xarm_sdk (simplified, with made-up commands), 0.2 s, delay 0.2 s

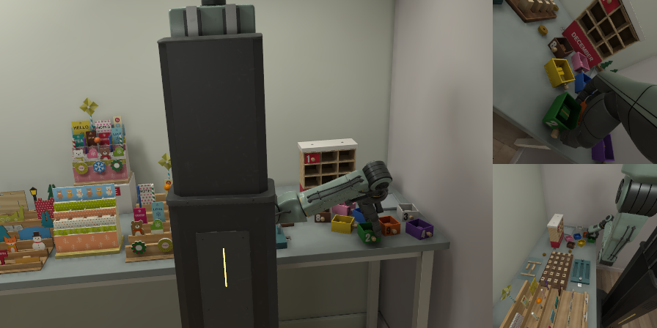R 203 -457 49, 3 -26 -97, 99 11 0, 40, tips 20 16 149, 19 96 150, 8 54 75, -13 51 68. Base. Camera -1219 -98 781, 94 3 -33, 1 -100 -5
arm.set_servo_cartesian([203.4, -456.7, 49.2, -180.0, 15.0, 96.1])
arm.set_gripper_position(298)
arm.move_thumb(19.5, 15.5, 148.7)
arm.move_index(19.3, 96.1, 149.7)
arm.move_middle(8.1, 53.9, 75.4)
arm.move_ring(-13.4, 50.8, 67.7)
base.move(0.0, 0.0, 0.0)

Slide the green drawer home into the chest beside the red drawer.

arm.set_servo_cartesian([203.4, -456.9, 44.7, -179.9, 15.1, 96.2])
arm.set_gripper_position(184)
arm.move_thumb(20.4, 28.8, 147.6)
arm.move_index(20.5, 83.3, 148.8)
arm.move_middle(8.1, 53.9, 75.3)
arm.move_ring(-13.3, 50.0, 68.3)
base.move(0.1, 0.0, 0.0)
